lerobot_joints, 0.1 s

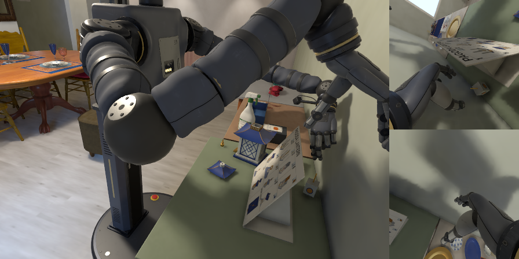R joints 75 43 -47 102 55 -98 42, 592 -228 435, 0 0 -100, 100 0 0, 96, tips 15 -12 123, 21 106 124, 4 106 125, -13 107 122, -28 104 102. L joints 63 33 -65 65 102 -65 -93, 638 152 188, 33 -9 -94, 25 97 0, 72, tips 15 -3 124, 23 -90 126, 6 -90 125, -10 -40 66, -21 -39 59. Torso joints 667. Base. Camera 482 -662 607, -33 82 -47, 91 40 6
{"right_j1.pos": 74.7, "right_j2.pos": 42.8, "right_j3.pos": -47.1, "right_j4.pos": 102.0, "right_j5.pos": 55.3, "right_j6.pos": -98.2, "right_j7.pos": 42.3, "right_grip.pos": 100, "right_thumb_x.pos": 15.0, "right_thumb_y.pos": -12.0, "right_thumb_z.pos": 123.1, "right_index_x.pos": 21.1, "right_index_y.pos": 105.6, "right_index_z.pos": 124.2, "right_middle_x.pos": 4.0, "right_middle_y.pos": 106.3, "right_middle_z.pos": 125.3, "right_ring_x.pos": -12.5, "right_ring_y.pos": 106.7, "right_ring_z.pos": 121.6, "right_little_x.pos": -28.1, "right_little_y.pos": 104.4, "right_little_z.pos": 102.2, "left_j1.pos": 63.3, "left_j2.pos": 33.4, "left_j3.pos": -65.4, "left_j4.pos": 65.0, "left_j5.pos": 101.8, "left_j6.pos": -65.1, "left_j7.pos": -92.6, "left_grip.pos": 75, "left_thumb_x.pos": 14.7, "left_thumb_y.pos": -3.2, "left_thumb_z.pos": 124.4, "left_index_x.pos": 23.3, "left_index_y.pos": -90.2, "left_index_z.pos": 125.9, "left_middle_x.pos": 6.1, "left_middle_y.pos": -89.9, "left_middle_z.pos": 125.5, "left_ring_x.pos": -9.9, "left_ring_y.pos": -40.1, "left_ring_z.pos": 65.9, "left_little_x.pos": -21.1, "left_little_y.pos": -39.1, "left_little_z.pos": 59.2, "t1.pos": 667.3, "forward.pos": 0.0, "left.pos": 0.0, "turn_left.pos": 0.0}

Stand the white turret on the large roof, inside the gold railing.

{"right_j1.pos": 74.7, "right_j2.pos": 42.8, "right_j3.pos": -47.1, "right_j4.pos": 102.0, "right_j5.pos": 55.3, "right_j6.pos": -98.3, "right_j7.pos": 42.4, "right_grip.pos": 100, "right_thumb_x.pos": 14.9, "right_thumb_y.pos": -12.0, "right_thumb_z.pos": 123.1, "right_index_x.pos": 21.1, "right_index_y.pos": 105.6, "right_index_z.pos": 124.3, "right_middle_x.pos": 3.9, "right_middle_y.pos": 106.3, "right_middle_z.pos": 125.3, "right_ring_x.pos": -12.6, "right_ring_y.pos": 106.7, "right_ring_z.pos": 121.6, "right_little_x.pos": -28.1, "right_little_y.pos": 104.3, "right_little_z.pos": 102.2, "left_j1.pos": 60.2, "left_j2.pos": 29.6, "left_j3.pos": -64.8, "left_j4.pos": 58.6, "left_j5.pos": 101.1, "left_j6.pos": -62.6, "left_j7.pos": -98.2, "left_grip.pos": 75, "left_thumb_x.pos": 14.7, "left_thumb_y.pos": -3.3, "left_thumb_z.pos": 124.4, "left_index_x.pos": 23.3, "left_index_y.pos": -90.4, "left_index_z.pos": 125.9, "left_middle_x.pos": 6.1, "left_middle_y.pos": -90.1, "left_middle_z.pos": 125.5, "left_ring_x.pos": -10.1, "left_ring_y.pos": -40.0, "left_ring_z.pos": 65.5, "left_little_x.pos": -20.8, "left_little_y.pos": -39.1, "left_little_z.pos": 59.4, "t1.pos": 667.3, "forward.pos": 0.0, "left.pos": 0.0, "turn_left.pos": 0.0}
